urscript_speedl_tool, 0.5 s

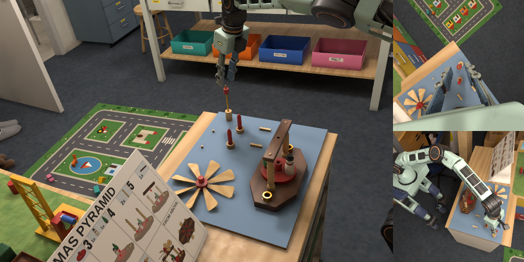R 14 594 1070, -18 97 18, 75 2 66, 37. Camera 788, -9 60 80, 99 14 0

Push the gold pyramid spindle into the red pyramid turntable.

speedl(in_tool([-0.011, 0.000, 0.037, 0.00, 0.00, 0.00]), a=5)
rq_move(186)
